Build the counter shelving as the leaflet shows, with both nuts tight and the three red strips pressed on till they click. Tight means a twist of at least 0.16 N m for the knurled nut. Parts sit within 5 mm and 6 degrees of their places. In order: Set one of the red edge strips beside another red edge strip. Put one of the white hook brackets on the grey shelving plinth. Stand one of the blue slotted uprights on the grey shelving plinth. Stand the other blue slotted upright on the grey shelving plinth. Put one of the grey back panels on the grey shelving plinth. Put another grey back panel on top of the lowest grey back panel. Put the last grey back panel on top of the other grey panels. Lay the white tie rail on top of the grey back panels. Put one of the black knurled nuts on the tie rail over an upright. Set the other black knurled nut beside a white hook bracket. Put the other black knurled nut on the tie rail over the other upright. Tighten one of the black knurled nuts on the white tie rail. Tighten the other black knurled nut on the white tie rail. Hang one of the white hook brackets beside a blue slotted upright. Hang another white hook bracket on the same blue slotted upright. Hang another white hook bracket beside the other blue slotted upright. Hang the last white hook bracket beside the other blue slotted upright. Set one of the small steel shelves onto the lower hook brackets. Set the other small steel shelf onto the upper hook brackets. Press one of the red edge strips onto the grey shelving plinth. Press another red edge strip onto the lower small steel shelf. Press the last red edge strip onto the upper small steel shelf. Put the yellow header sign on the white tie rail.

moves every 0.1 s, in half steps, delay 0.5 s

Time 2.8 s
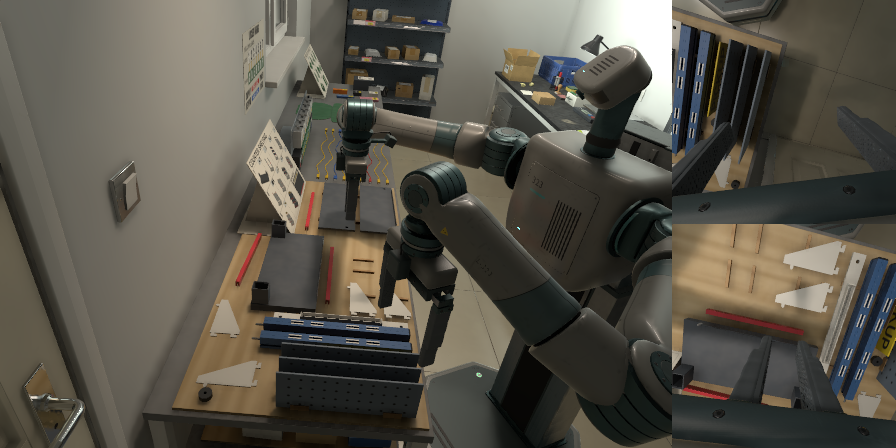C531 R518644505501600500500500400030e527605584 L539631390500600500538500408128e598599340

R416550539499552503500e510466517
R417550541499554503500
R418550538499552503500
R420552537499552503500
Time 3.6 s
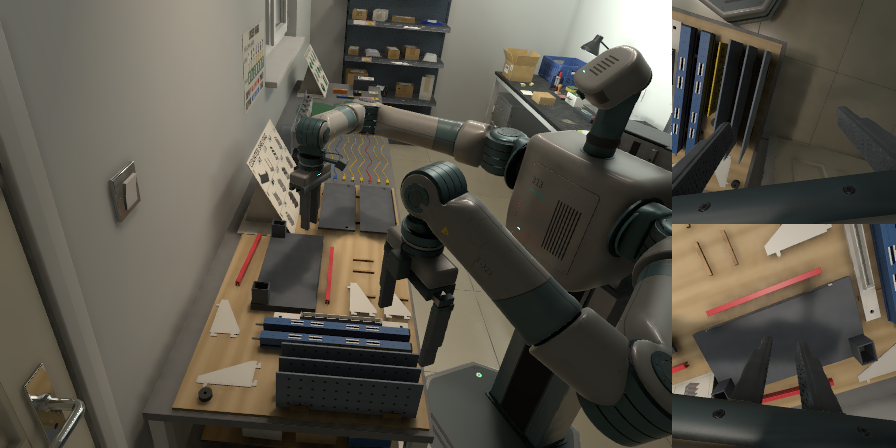C531 R491661518501600500445501416029e532604591 L539630390500600500538500408128e598599340

R418550535499552503500
R421550536499552503500
R422548533499550503500
R426546533501550502500
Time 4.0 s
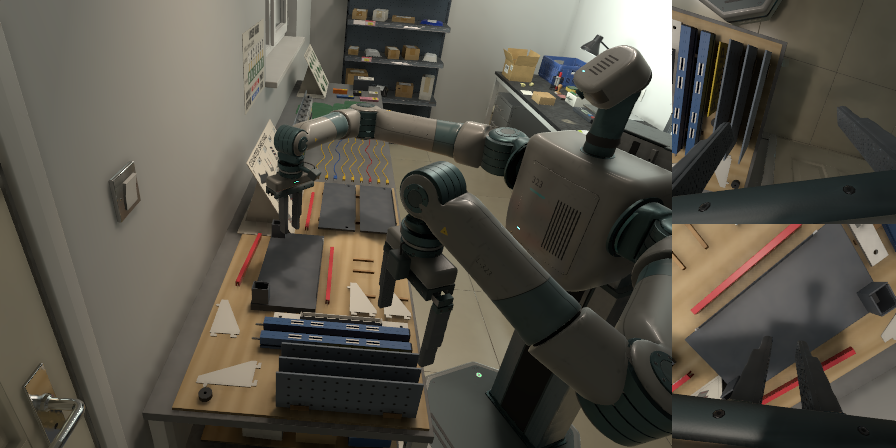C531 R478670524501600500424501436029e531607590 L539631390500600500538500408128e598599340

R433542529501550502500
R440536525502552503500
R445532521502552503500
R453528519501548502500
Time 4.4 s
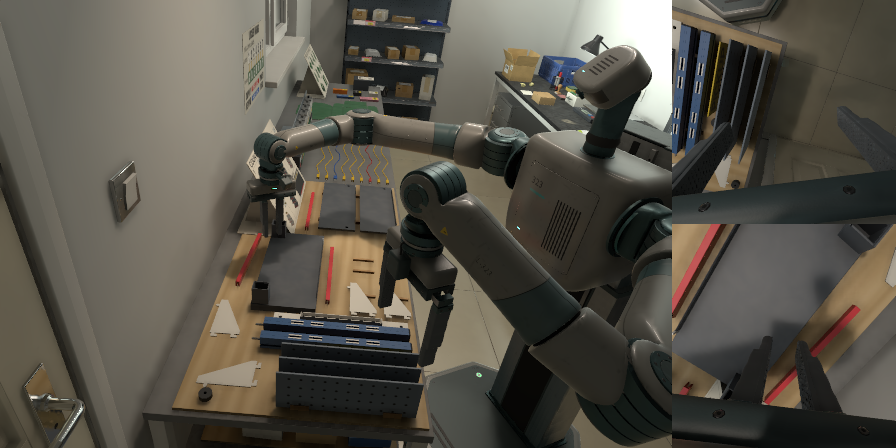C531 R464679530501600499408501460029e529611586 L539631390500600500538500408128e598599340

R468518512501534502500
hold
R496500500
hold
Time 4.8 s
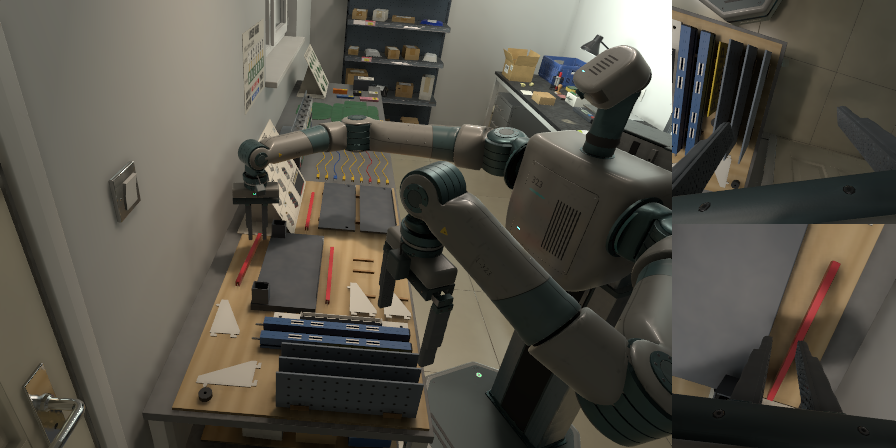C531 R453686535501600500401501488029e526614580 L539631390500600500538500408128e598599340

hold
hold
hold
hold
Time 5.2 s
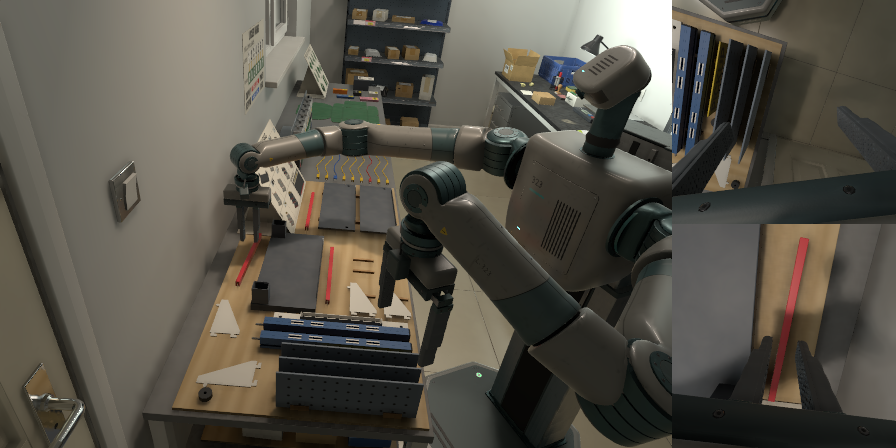C531 R448690537501600500400501507029e524616575 L539631390500600500538500408128e598599340

R505494497
hold
hold
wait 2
R503496486505504504500
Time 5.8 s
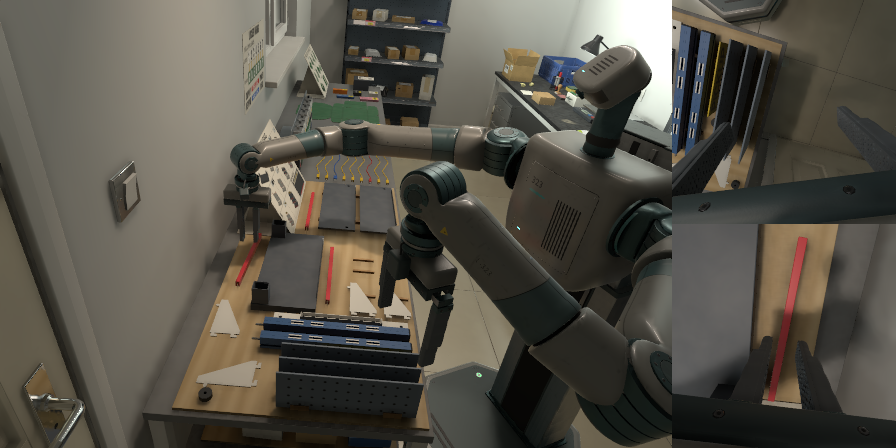C531 R447690537500600500400500507029e524616575 L539631390500600500538500408128e598599340

R503496475510508508500
R503496475511508510500
hold
R503498493502502503500
hold
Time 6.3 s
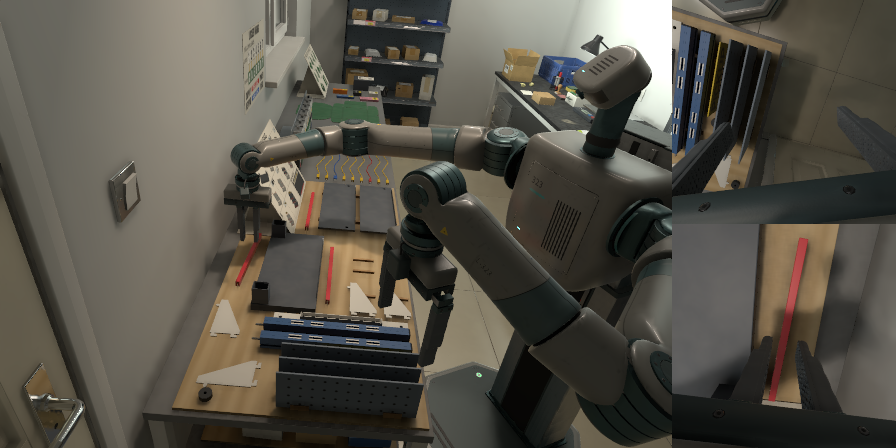C531 R448689537500600500400500507029e524616575 L539631390500600500538500408128e598599340

hold
hold
R501526502
R499554503
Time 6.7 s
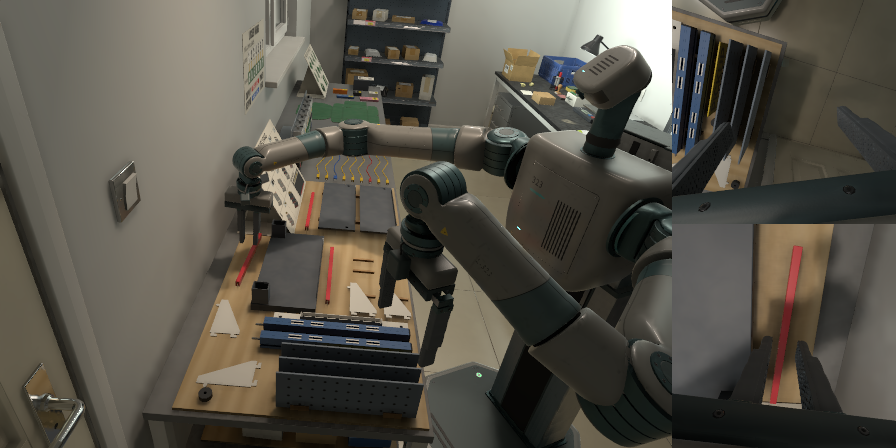C531 R448689534496600505401495510029e524615575 L539631390500600500538500408128e598599340

R499578503500502500500
R499582503500502500500
R501568502
R501552502
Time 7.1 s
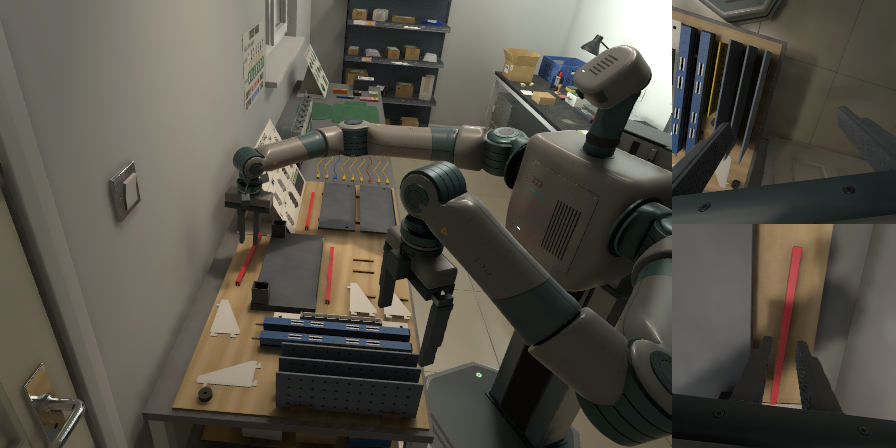C531 R448689534496600505401495511029e524616575 L539631390500600500538500408128e598599340

R500528500
hold
hold
R502498499500500500471
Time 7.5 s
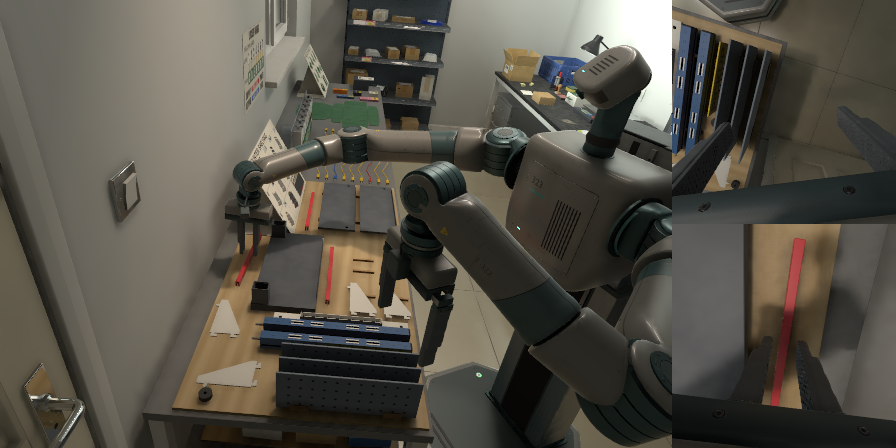C531 R447701534496600505401496511029e524620573 L539631390500600500538500408128e598599340

hold
hold
hold
R503492498
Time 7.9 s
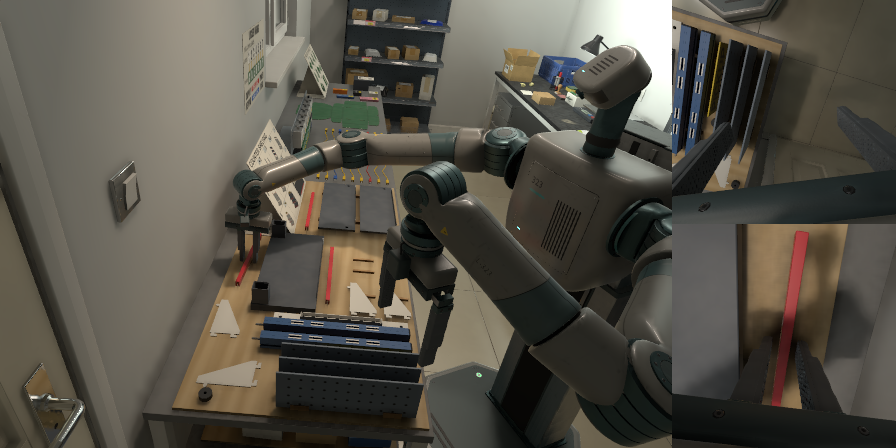C531 R447707534496600505401496511029e524624571 L539631390500600500538500408128e598599340

R503472498
R503448501
R503428501
R503426501
R503444498
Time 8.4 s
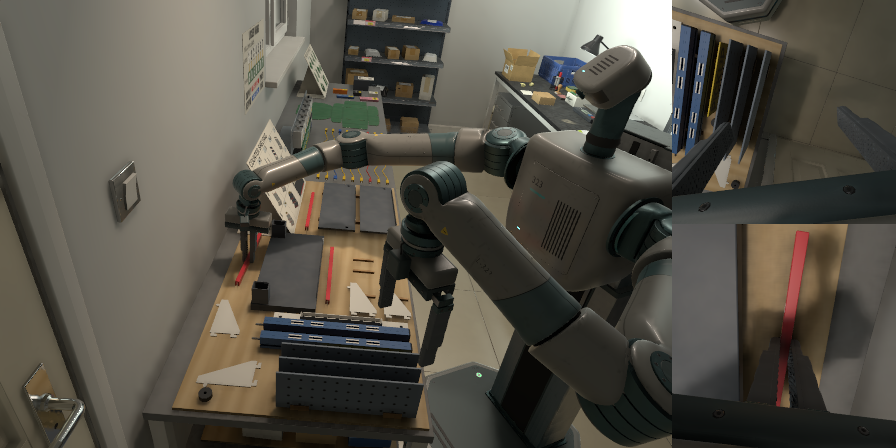C531 R447707534496600505401496511011e523624571 L539631390500600500538500408128e598599340

R503468498
hold
hold
hold
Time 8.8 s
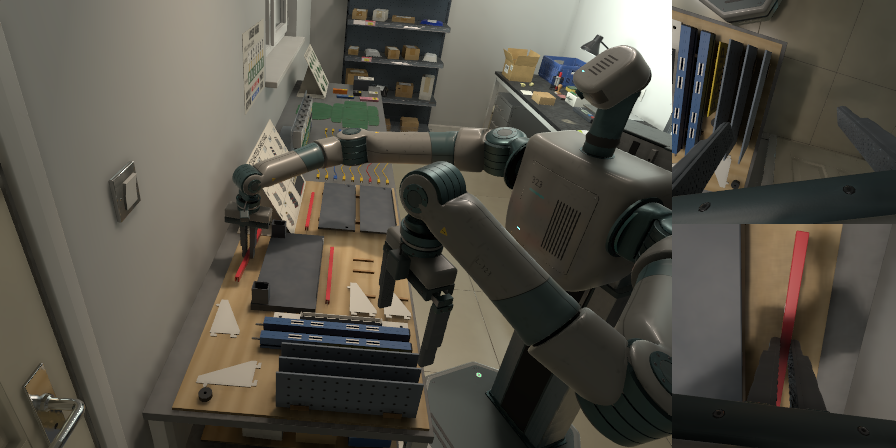C531 R447701534496600505401496511011e524621573 L539631390500600500538500408128e598599340

R533462496501498502500
R562426491e518464550
R589398488501496502500
R604396486500496500500
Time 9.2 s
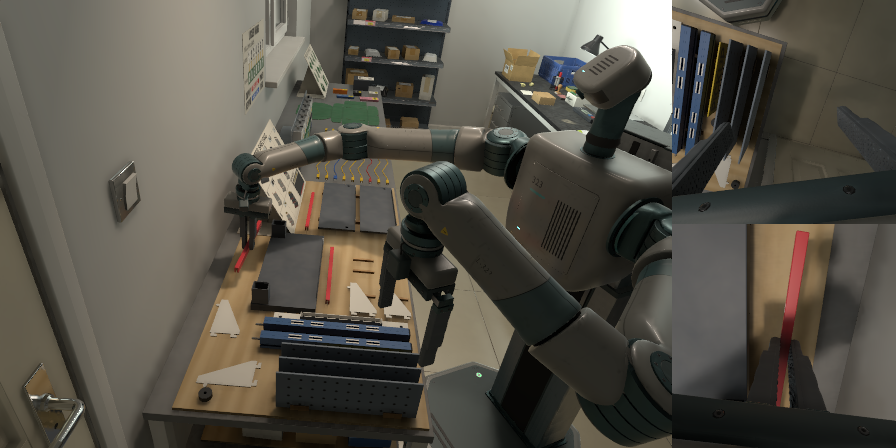C531 R447694534496600505401496511011e523618573 L539631390500600500538500408128e598599340

R616420483499496498500
R629452481499496498500
R636492478498496497500
R641522478498496497500
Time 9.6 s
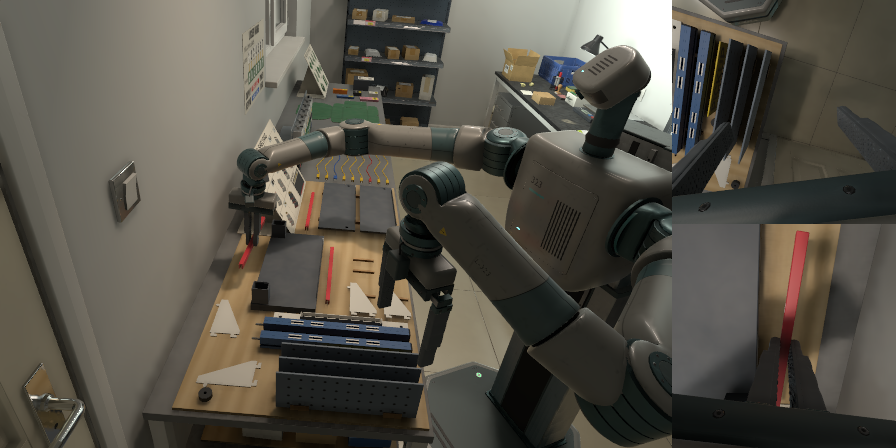C531 R450690534495600505401495511011e525616577 L539631390500600500538500408128e598599340

R640546476497496495500
R638556477497496495500
R638560477496496493500
R638560477
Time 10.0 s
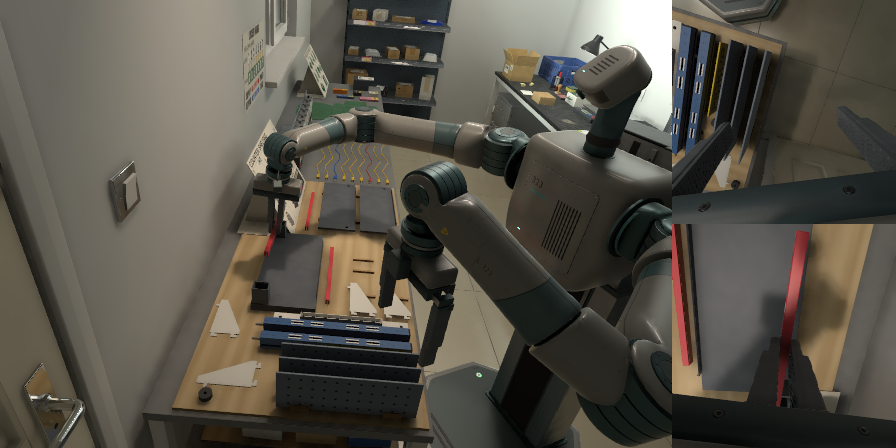C531 R467677531494600505401494509011e531610589 L539631390500600500538500408128e598599340

R640560476494498494500e523520523
R635560477494498494500e520518521
R611572479494498494500
R582582485496498493500
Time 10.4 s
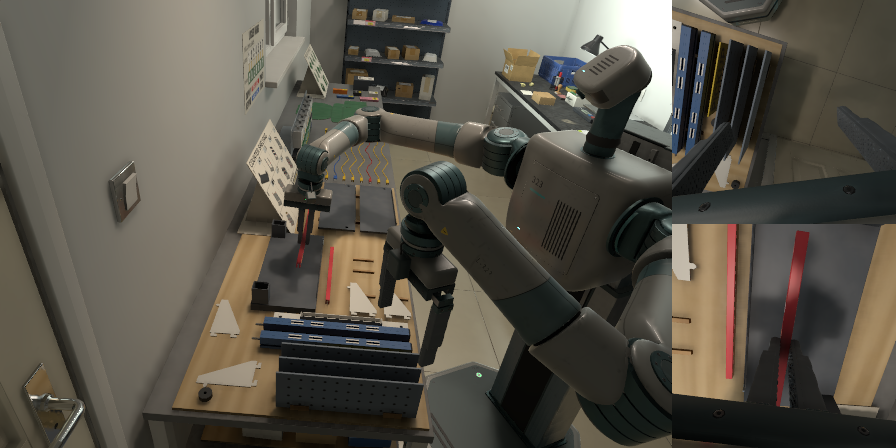C531 R492683527495600504400495506011e537612598 L539631390500600500538500408128e598599340

R546578491
R523562495
R508536498
hold
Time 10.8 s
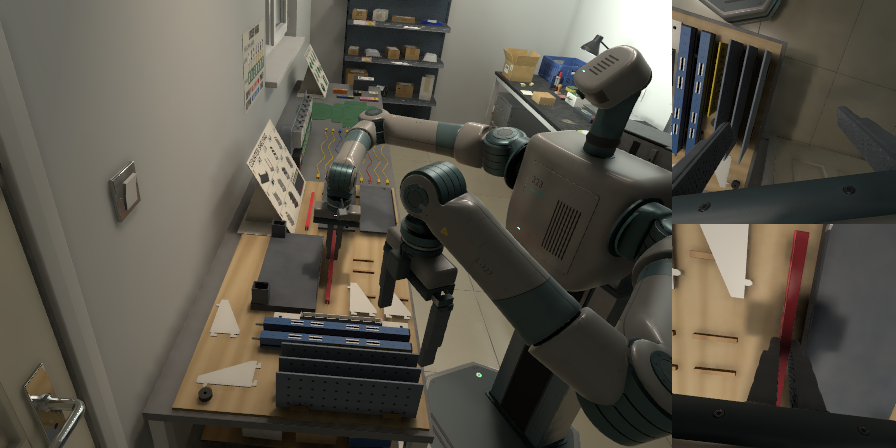C531 R513693524497600501400497505011e541615603 L539631390500600500538500408128e598599340

hold
hold
hold
R503500498496500500515
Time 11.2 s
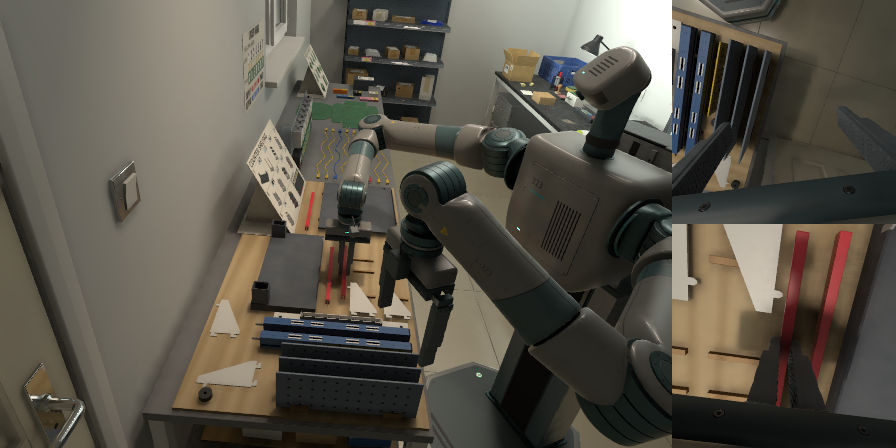C531 R521706522500600500400500504011e542621603 L539631390500600500538500408128e597599340

R503500498496500500511
hold
hold
R502474499
R502434499
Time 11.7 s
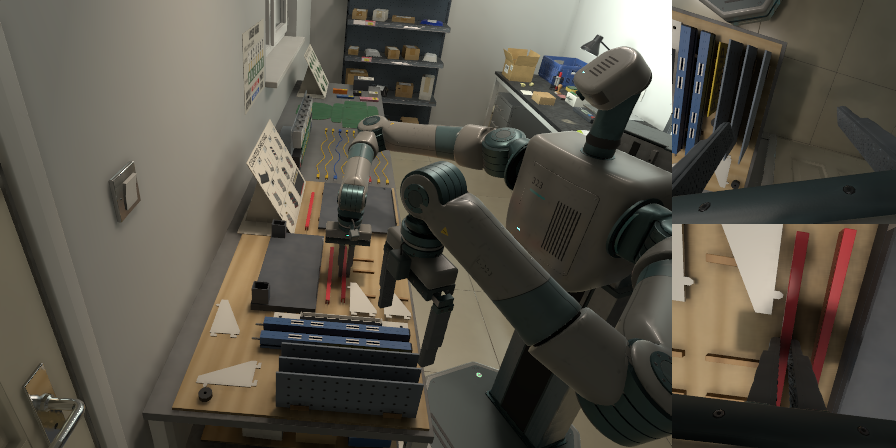C531 R521707522500600502400500504011e542622602 L539631390500600500538500408128e597599340

R502416499
R503434501
hold
hold
